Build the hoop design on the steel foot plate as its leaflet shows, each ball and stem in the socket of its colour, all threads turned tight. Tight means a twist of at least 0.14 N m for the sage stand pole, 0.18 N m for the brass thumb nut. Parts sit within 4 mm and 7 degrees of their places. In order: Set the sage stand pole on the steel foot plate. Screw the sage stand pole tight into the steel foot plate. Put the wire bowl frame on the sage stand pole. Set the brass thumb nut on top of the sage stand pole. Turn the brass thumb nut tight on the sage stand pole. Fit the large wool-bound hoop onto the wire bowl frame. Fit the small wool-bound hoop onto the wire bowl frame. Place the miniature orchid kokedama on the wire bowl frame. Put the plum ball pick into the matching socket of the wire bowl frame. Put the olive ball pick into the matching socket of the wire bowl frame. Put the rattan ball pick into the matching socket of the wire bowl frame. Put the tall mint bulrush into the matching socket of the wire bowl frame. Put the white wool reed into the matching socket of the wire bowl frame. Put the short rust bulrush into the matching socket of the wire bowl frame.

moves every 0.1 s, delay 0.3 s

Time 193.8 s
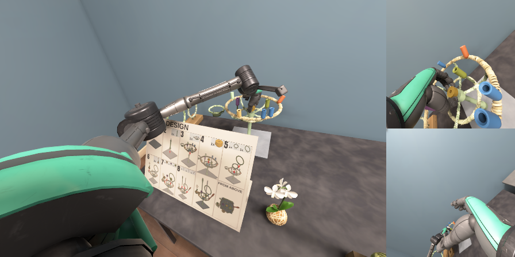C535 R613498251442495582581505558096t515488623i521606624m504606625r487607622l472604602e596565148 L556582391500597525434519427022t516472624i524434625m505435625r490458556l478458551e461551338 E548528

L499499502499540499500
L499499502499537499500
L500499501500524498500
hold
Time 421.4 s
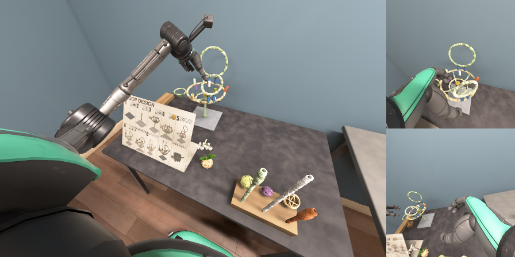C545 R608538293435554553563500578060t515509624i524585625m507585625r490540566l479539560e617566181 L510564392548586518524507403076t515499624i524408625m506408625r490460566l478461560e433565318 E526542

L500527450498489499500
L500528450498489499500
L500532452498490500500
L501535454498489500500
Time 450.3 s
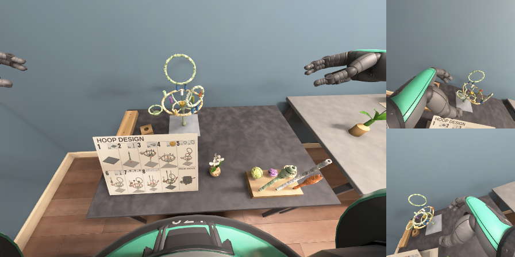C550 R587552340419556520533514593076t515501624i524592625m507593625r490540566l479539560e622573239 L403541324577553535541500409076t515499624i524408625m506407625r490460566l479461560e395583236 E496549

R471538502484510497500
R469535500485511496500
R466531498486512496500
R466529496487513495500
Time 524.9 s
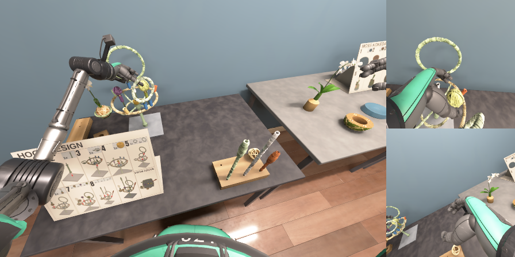C548 R604540322422553533539500592053t515513624i524581625m507581625r490540566l479539559e614584237 L440580395559573535552499415076t515499625i524408625m507408626r490460566l478461560e413579279 E503545

L531457489500506499500
L534462484500506500500
L538472478500507500500
L541482473500507499500
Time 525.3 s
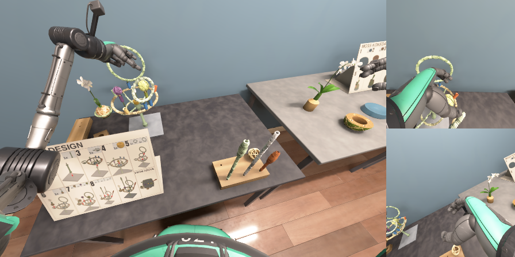C548 R604540322422553533539500592053t515513624i524581625m507581625r490540566l479539559e614584237 L446560392562572533548499412076t515499625i524408625m507408626r490460566l478461560e413573284 E503545

L542491469500507499500
L542497467500507500500
L542504467500506500500e504510496
L542509468500506500500
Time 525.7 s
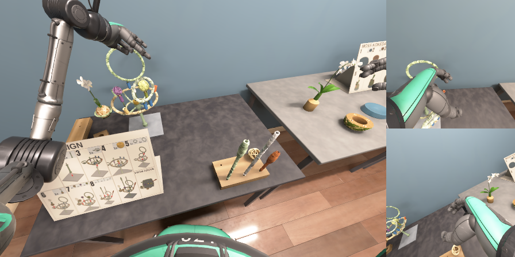C548 R604540322422553533539500592053t515513624i524581625m507581625r490540566l479539559e614584237 L462548383565571527539499408076t515499625i524408625m507408626r490460566l478461560e416571288 E503545

L540516469500507500500
L538522470500507500500
L536528472499506500500
L534532474499506499500
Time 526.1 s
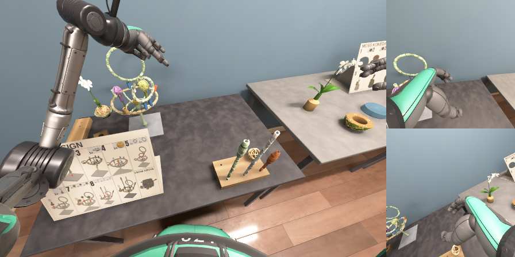C548 R604540321422553533539500592053t515513624i524581625m507581625r490540566l479539559e614584237 L481549369567571522531500405076t515499625i524408625m507408626r490460566l478461560e419575287 E503545

L532535475500506499500
L531537476500505500500
L530539477500505500500
L528541478500505500500
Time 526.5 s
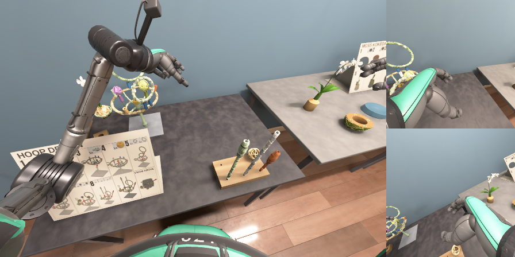C548 R604540321422553533539500592053t515513624i524581625m507581625r490540566l479539559e614584237 L497560356569571515522499403076t515499625i524408625m507408626r490460566l478461560e422583281 E503545

L526543480500505500500
L524544481500504500500
L523545483500504500500e502512480
L524545484500505500500
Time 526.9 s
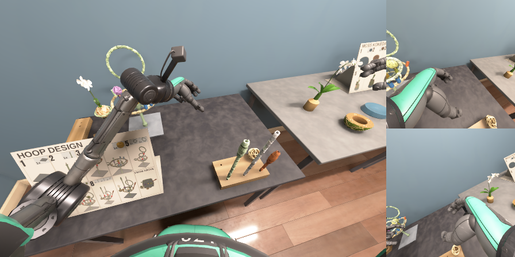C548 R604540321422553533539500592053t515513624i524581625m507581625r490540566l479539559e614584237 L509577346569571510515499401076t515499625i524408625m507408626r490460566l478461560e424591273 E503545

L528543488500508500500
L533541492499510500500
L539535499500514500500
L542529505500517499500
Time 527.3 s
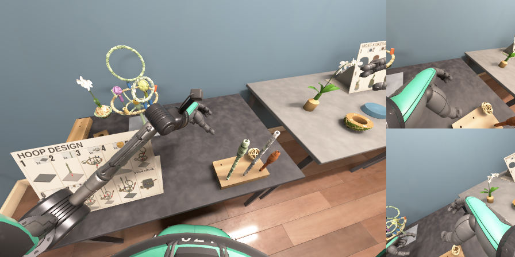C548 R604540322422553533539500592053t515513624i524581625m507581625r490540566l479539559e614584237 L520596338570571505508499400076t515499625i524408625m507408626r490460566l478461560e426597264 E503545

L543523509500518499500
L543520510500518500500
L542518510500518500500
L539518510500517500500
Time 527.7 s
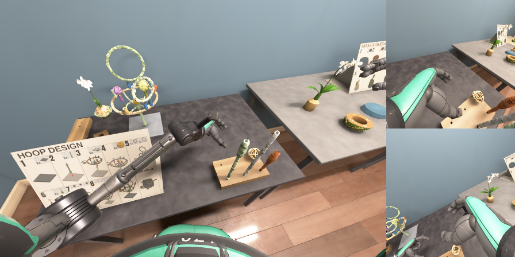C548 R604540322422553533539500592053t515513624i524581625m507581625r490540566l479539559e614584237 L536612337570571491488499401076t515499625i524408625m507408626r490460566l478461560e433598267 E503545

L536518508501515499500
L532518505501512499500
L525518502500509500500
L519517500500505500500
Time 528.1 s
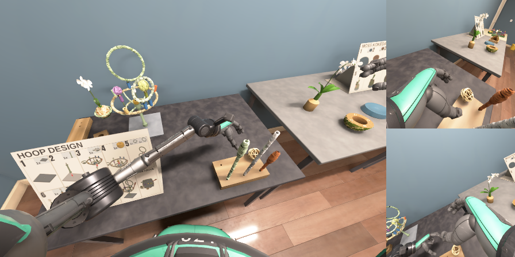C548 R604540322422553533539500592053t515513624i524581625m507581625r490540566l479539559e614584237 L553621340565571472462498407076t515499625i524408625m507408626r490460566l478461560e446592279 E503545

L513515498500502500500e515494503
L509511497501501500500e508495503
L504505499
L501502500500500500500
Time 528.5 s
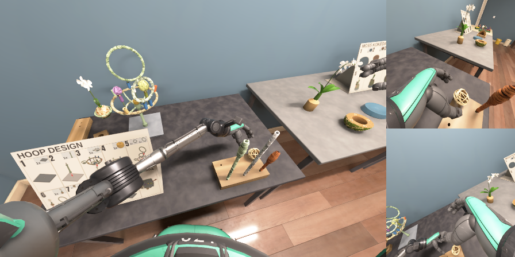C548 R604540321422553533539500592053t515513624i524581625m507581625r490540566l479539559e614584237 L564629341560571464450498414076t515499625i524408625m507408626r490460566l478461560e459588283 E503545

hold
hold
L503503498t500498500i500502500m500502500
L507508495i500501500m500501499e504499501
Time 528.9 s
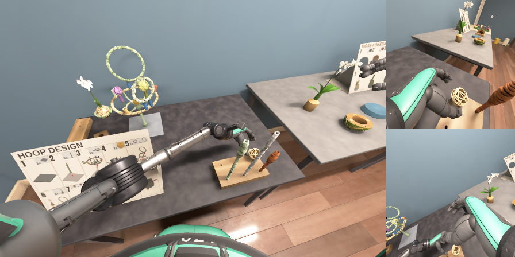C548 R604540322422553533539500592053t515513624i524581625m507581625r490540566l479539559e614584237 L567633340560571463449499414076t515499625i524408625m507408626r490460566l478461560e461587284 E503545

L510513493t501490500i500505500m500505499r500500498l501500499e506497502
L511514493t500497500i500503500m500503500r499500500l501500500e508496502
L511513493501500499500t500492500i500505500m500505500r500500499l501500499e509495501
L510512493t500502500i500501500m500500501r500500501l500500501e509495501
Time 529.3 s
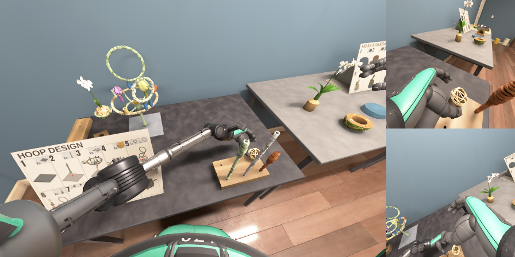C548 R604540322422553533539500592053t515513624i524581625m507581625r490540566l479539559e614584237 L568634339560571463449499414074t515498625i524409625m507409625r490460566l478461560e462586284 E503545

L507509495i500499500m500499500e507496501
L505506497i500499500e505498501
L502504499i500499500e503499501
L501501499e501499500
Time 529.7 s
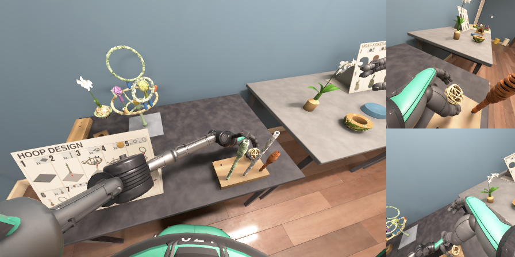C548 R604540322422553533539500592053t515513624i524581625m507581625r490540566l479539559e614584237 L573640336561571464449500414063t515491625i524413625m507413625r490460565l479461559e466585285 E503545

hold
hold
hold
hold
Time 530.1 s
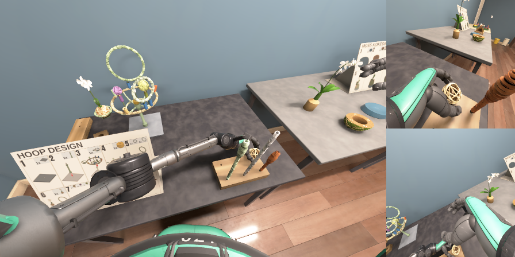C548 R604540321422553533539500592053t515513624i524581625m507581625r490540566l479539559e614584237 L574642336561571464449500414068t515494625i524412625m507411625r490460566l479461560e467584285 E503545

Lt500495500i500505500m500506500
Lt500490500i500511500m500511500
Lt500489500i500511500m500511500
Lt500495500i500502500m500502500l500500499
Lt501487499i499503500m499505499r500500497l500500497
Lt501478496i499508499m499509497l501500497
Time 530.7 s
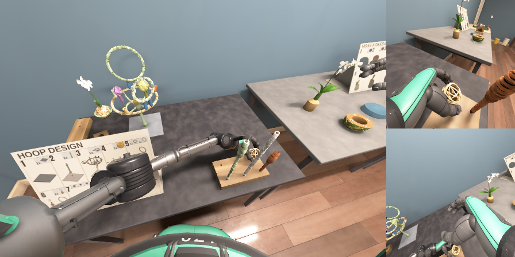C548 R604540322422553533539500592053t515513624i524581625m507581625r490540566l479539559e614584237 L574642336561571464449500414059t515490625i524416626m507416625r490460566l479461560e467584285 E503545

Lt501477496i499510499m500512497r500500497
Lt501476495i499514498m500515497r500500497l501499497
Lm500516497r500500497
hold
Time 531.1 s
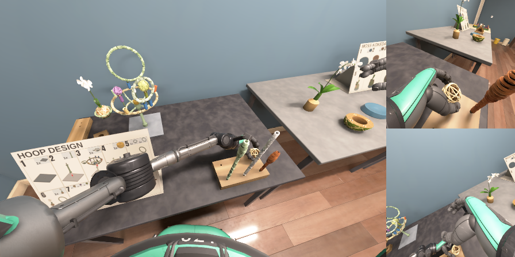C548 R604540322422553533539500592053t515513624i524581625m507581625r490540566l479539559e614584237 L574642336561571464449500414051t516485625i523420626m506419625r490460564l479461558e467584285 E503545

Lr500500497l500500498
L500495500
L500487500e491493509
L499477500t500475495i499511498m500513497r500499498l500499498e485491512
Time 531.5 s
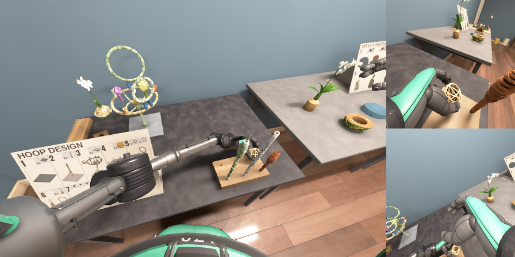C548 R604540322422553533539500592053t515513624i524581625m507581625r490540566l479539559e614584237 L574642336561571464449500414050t516485625i524422625m506420625r490460561l479460555e467584285 E503545

L497468500500499500500e482492511
L491461501500497500500e474495510
L481457502500493499500t501477495r499499499l500499499e465497508
L472455504501491499500e460500503
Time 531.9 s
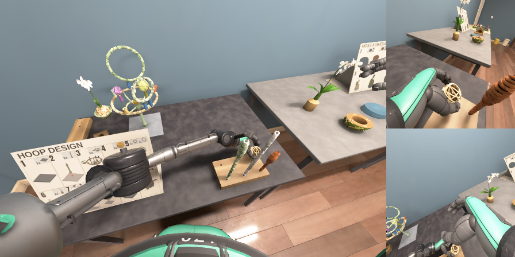C548 R604540322422553533539500592053t515513624i524581625m507581625r490540566l479539559e614584237 L574637336561571464449500414050t515486625i524422625m506420625r490460558l479460553e464582288 E503545

L469453504501490498500e462501499
L469454503500489498500i499510499m500512497r500499499e466501498
L470454503500489499500t501477496
L470454504500490499500i499509499r500499499
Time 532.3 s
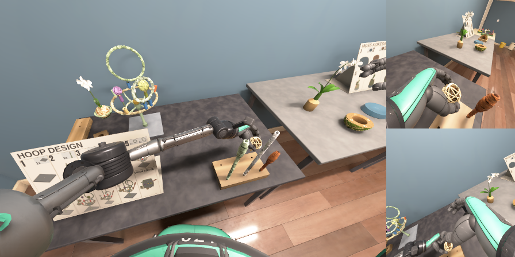C548 R604540322422553533539500592053t515513624i524581625m507581625r490540566l479539559e614584237 L567619337564571471457502410050t515486624i524422625m506420625r490458557l478458551e450580291 E503545

L470454504501490498500t501478496
L470454503501489498500
L470454503500489499500
L470454503500490499500e482488503
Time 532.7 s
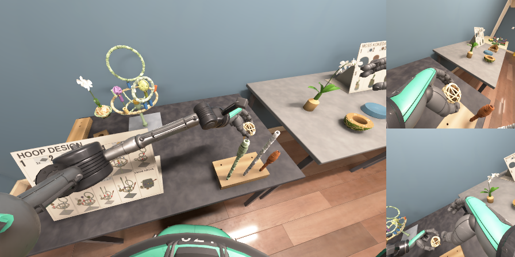C548 R604540321422553533539500592053t515513624i524581625m507581625r490540566l479539559e614584237 L554599339570569482472503404050t515486624i524422625m506420625r490457556l478458551e437580290 E503545

L470455504501490499500e483486504
L470455504501489499500e485486504
L470454503500489499500e488485505
L470454503500490499500e490484506
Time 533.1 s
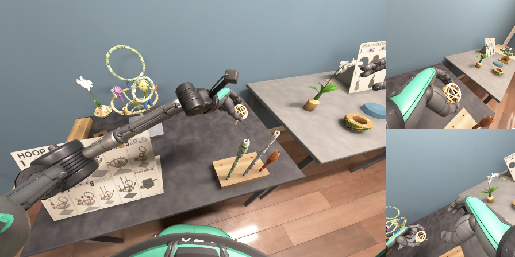C548 R604540321422553533539500592053t515513624i524581625m507581625r490540566l479539559e614584237 L542579341573568495488505401050t515486624i524422625m506420625r490457556l478458551e428577289 E503545

L470454504500490499500e491483506
L469455504500489499500e491482506
L468457504501489499500e491482505
L465460504501488499500e489482504
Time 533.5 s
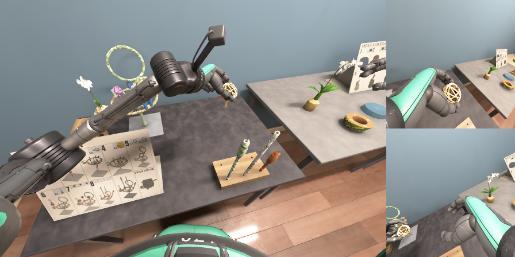C548 R604540321422553533539500592053t515513624i524581625m507581625r490540566l479539559e614584237 L529560342574566508505507400050t515486624i524422625m506420625r490457556l478458551e423571291 E503545

L460464505501487499500
L456469505501486499500
L453475506500485498500
L450482507500485498500
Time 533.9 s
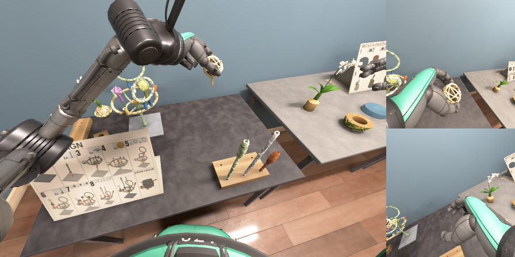C548 R604540322422553533539500592053t515513624i524581625m507581625r490540566l479539559e614584237 L515541345573564522522508403050t515486624i524422625m506420625r490457556l478458551e418564293 E503545

L448488507501484498500e474493485
L447494507501484499500
L447498507501484499500
L447500508501484498500
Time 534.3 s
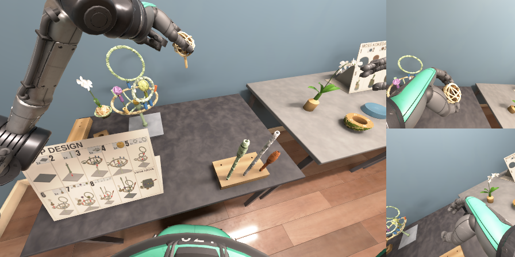C548 R604540321422553533539500592053t515513624i524581625m507581625r490540566l479539559e614584237 L495530348569562539543509410050t515486624i524422625m506420625r490457556l478458551e410559290 E503545

L447500508501484498500
L447501508501484499500e476495474
L447501507501484499500e477493473
L448505507501484498500e479495472
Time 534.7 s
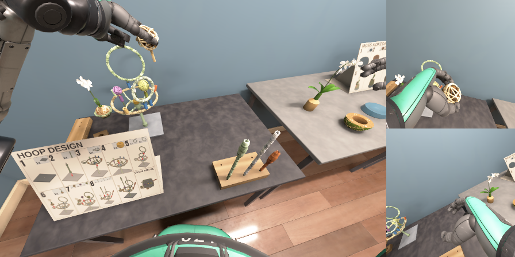C548 R604540321422553533539500592053t515513624i524581625m507581625r490540566l479539559e614584237 L472528351559559555563509423050t515486624i524422625m506420625r490457556l478458551e399558281 E503545

L449511507501483498500e481497472
L453520507502482498500e485498473
L460530506502483498500e487500473
L471541504501484498500e491503478
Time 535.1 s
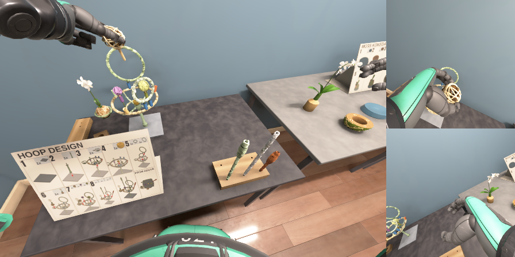C548 R604540322422553533539500592053t515513624i524581625m507581625r490540566l479539559e614584237 L449529355546556568579508440050t515486624i524422625m506420625r490457556l478458551e390556270 E503545

L483549502501486499500
L493553501501489499500
L499553501500491499500
L501548501500493499500
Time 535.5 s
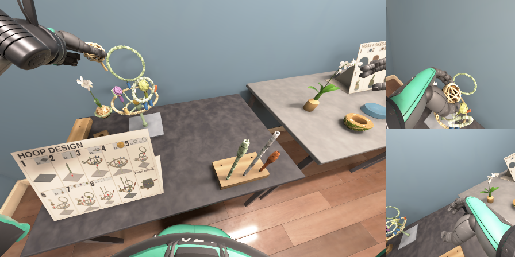C548 R604540322422553533539500592053t515513624i524581625m507581625r490540566l479539559e614584237 L431541358530553579592507461050t515486624i524422625m506420625r490457556l478458551e384556258 E503545

L501542501500494499500e506515498
L501536502500496500500t502479496
L501530503500497500500
L501525503
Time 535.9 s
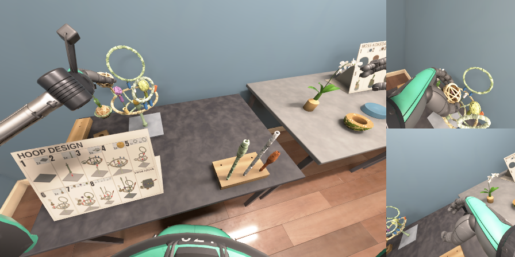C548 R604540322422553533539500592053t515513624i524581625m507581625r490540566l479539559e614584237 L429563358520552583596506473050t515486624i524422625m506420625r490457556l478458551e385563255 E503545

L500518503
L500512502t501477496i499510498
hold
hold
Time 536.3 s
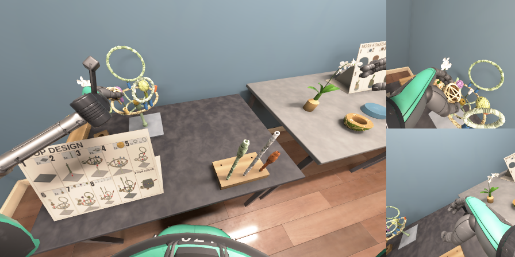C548 R604540322422553533539500592053t515513624i524581625m507581625r490540566l479539559e614584237 L429576360516552584597505478050t515486624i524422625m506420625r490457556l478458551e388568255 E503545

hold
L499500500
L499503501499500499500t501476496i499511499m500513497
L499505502
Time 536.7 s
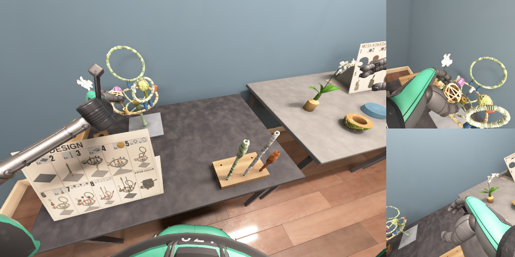C548 R604540322422553533539500592053t515513624i524581625m507581625r490540566l479539559e614584237 L429580360516552584597505478050t515486624i524422625m506420625r490457556l478458551e388570254 E503545

L499505502
L499505502499500500500
L500505502
L500504502
L500505501
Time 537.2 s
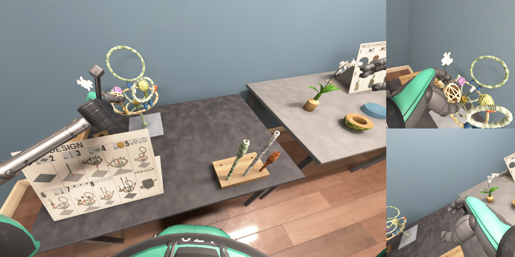C548 R604540322422553533539500592053t515513624i524581625m507581625r490540566l479539559e614584237 L429581361517553583597504478050t515486624i524422625m506420625r490457556l478458551e389570254 E503545

L500506501t501477496i498510498m500512497
L500506501
L500505501
L500505501
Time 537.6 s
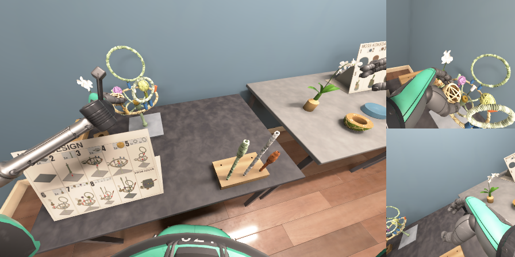C548 R604540322422553533539500592053t515513624i524581625m507581625r490540566l479539559e614584237 L429584362517553583597504478050t515486624i524422626m506420625r490457556l478458551e389571254 E503545

L500505501t501475496m500513497
L500505501
L500505501500500499500
L500505502
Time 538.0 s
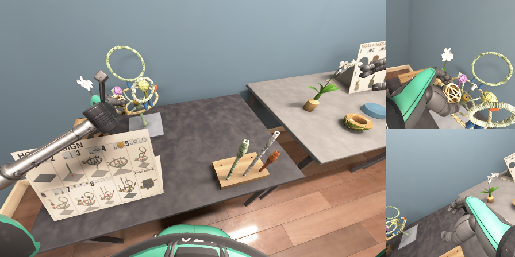C548 R604540322422553533539500592053t515513624i524581625m507581625r490540566l479539559e614584237 L429586362517553583597504478050t515486624i523422625m506420625r490457556l478458551e390572254 E503545

L500505502e500499502
L500505501
L500503501
L500502500
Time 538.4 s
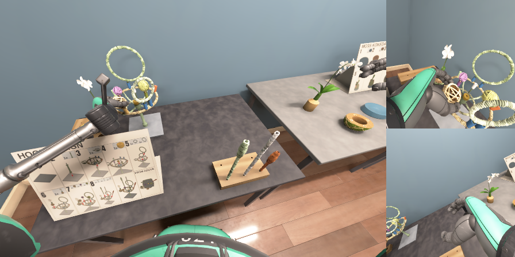C548 R604540322422553533539500592053t515513624i524581625m507581625r490540566l479539559e614584237 L429588363517553583597503478050t515486625i523422625m506420625r490457556l478458551e390573254 E503545

hold
hold
Lt500476496
Lt500488499i500505500m500506499
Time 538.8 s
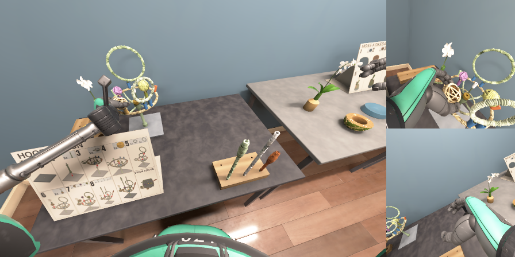C548 R604540322422553533539500592053t515513624i524581625m507581625r490540566l479539559e614584237 L429590363517553583597503478050t515486625i523422625m506420625r490457556l478458551e390573254 E503545

L500500500t500499500i500500501m500501500
Lt500501500i500499500m500499500
Lt500501500i499498500m500498500
Lt500502500i500498499m500498500
Lt500502500i500497500m500497500
Lt500508500i500492500m500492500r500500503l500502502
Lt500507500m500494500r500501504l501503503
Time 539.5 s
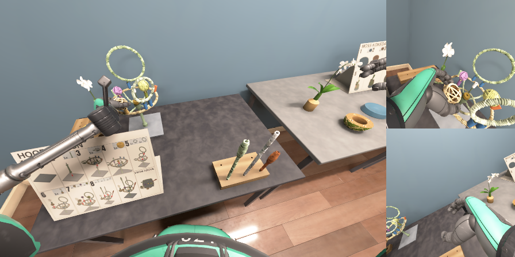C548 R604540322422553533539500592053t515513624i524581625m507581625r490540566l479539559e614584237 L429590363517553583597503478054t515488625i523420626m506418625r490457556l478458551e390573254 E503545

Lt500505500r500502507l500501504
Ll500501503
Lr500499504l500500502
L499499499i501499500r500500502l500500502
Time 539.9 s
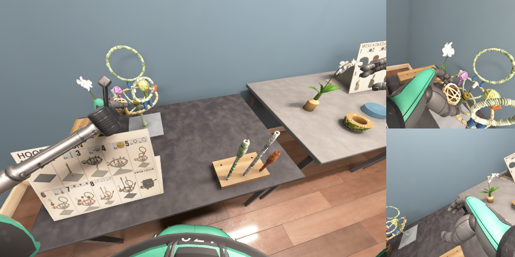C548 R604540322422553533539500592053t515513624i524581625m507581625r490540566l479539559e614584237 L429590363517553583597503478067t515494625i523413626m506412625r490458558l478460553e390573254 E503545

Lr500500502l501500502
L500499499
Ll501500502
L500499499r500501501
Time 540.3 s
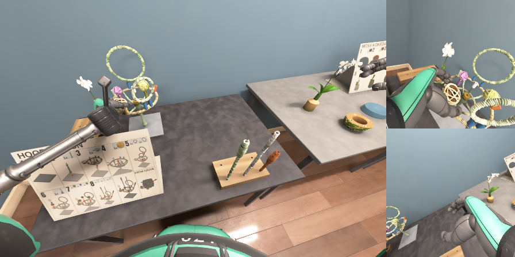C548 R604540322422553533539500592053t515513624i524581625m507581625r490540566l479539559e614584237 L429590363517553583597503478069t515496625i523412625m506411625r490458564l478461556e390572254 E503545

L499497496t500499500l500500502
L498494490
L496488482
L493483474
L501476473498503500500
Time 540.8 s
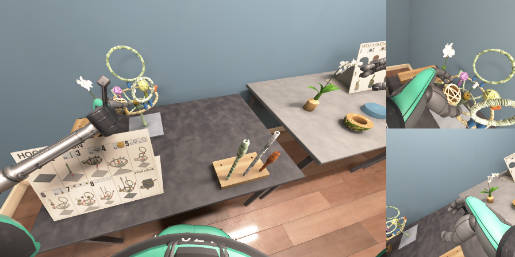C548 R604540322422553533539500592053t515513624i524581625m507581625r490540566l479539559e614584237 L428589362517553583597503478070t515496625i524411625m506411625r490460566l479461559e389572254 E503545

L515470479495508500500e487472496
L527465488492512500500
L535464495491515500500
L540466498490517500500
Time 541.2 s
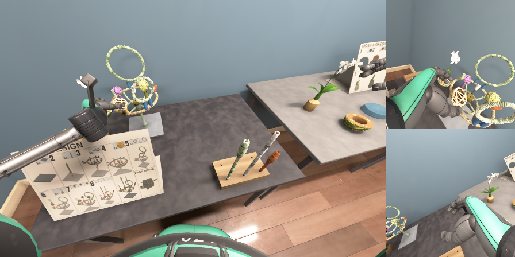C548 R604540322422553533539500592053t515513624i524581625m507581625r490540566l479539559e614584237 L428582352519554582597503476069t515495625i524411625m506411625r490460566l479461560e383563248 E503545

L541471498491518500500
L542476497492518500500
L543482496493519500500
L543487494494519500500e516505526
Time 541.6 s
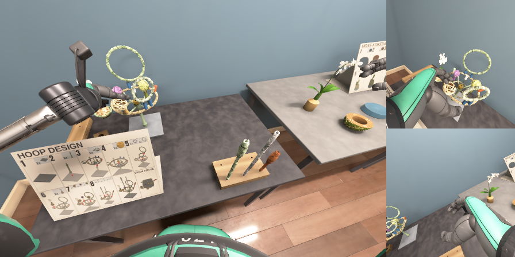C548 R604540322422553533539500592053t515513624i524581625m507581625r490540566l479539559e614584237 L442568348534564569590498457069t515495625i524411625m506411625r490460566l479461560e384561254 E503545

L544493493495519500500e516504523
L544497492495519500500e516506520
L543501490496519500500e516507517
L543505488497519500500e515508514
